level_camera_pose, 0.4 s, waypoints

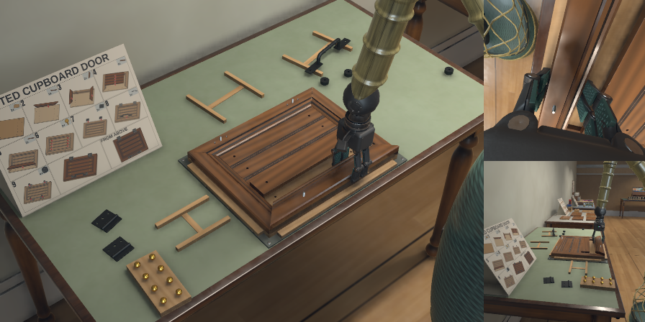R 292 1316 1313, 0 100 0, -62 0 78, 58. Base. Camera 1361, 1 70 71, 100 -1 0
R573829578500600500438500578058 B500500500

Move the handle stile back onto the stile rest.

R569818583500600500437500578046
